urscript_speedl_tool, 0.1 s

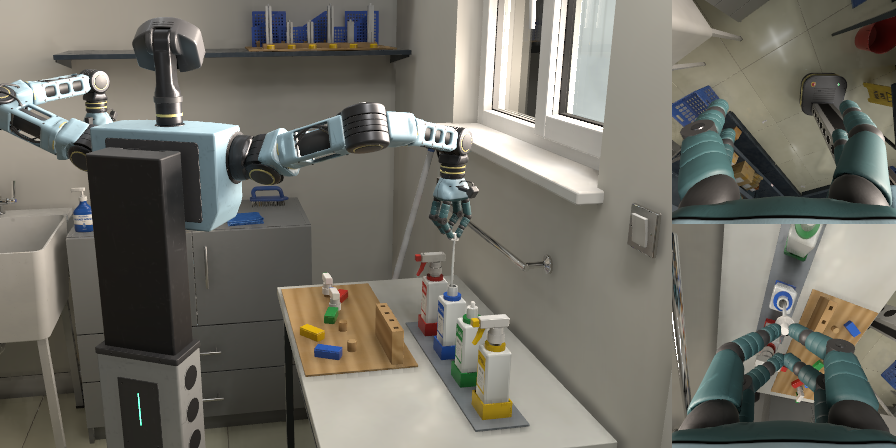R 275 511 1684, -1 100 -1, -88 -1 -48, 5, tips 19 -9 131, 19 12 132, -19 5 130, -19 -5 130. L -688 404 2080, 0 100 0, 95 0 -31, 112, tips 19 66 131, 19 -66 131, -19 -66 131, -19 66 131. Base. Camera 840, 0 28 96, 100 0 0

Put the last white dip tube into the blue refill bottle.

speedl(in_tool([-0.003, -0.001, 0.200, 0.02, 0.02, 0.00]), a=5) # right
rq_move(255) # right
set_thumb([0.000, 0.000, 0.000]) # right
set_index([0.000, 0.000, 0.000]) # right
set_middle([0.000, 0.000, 0.000]) # right
set_ring([0.000, 0.000, 0.000]) # right
speedl(in_tool([0.000, 0.000, 0.000, 0.00, 0.00, 0.00]), a=5) # left
rq_move(0) # left
set_thumb([0.000, 0.000, 0.000]) # left
set_index([0.000, 0.000, 0.000]) # left
set_middle([0.000, 0.000, 0.000]) # left
set_ring([0.000, 0.000, 0.000]) # left
set_base([0.000, 0.000, 0.00])
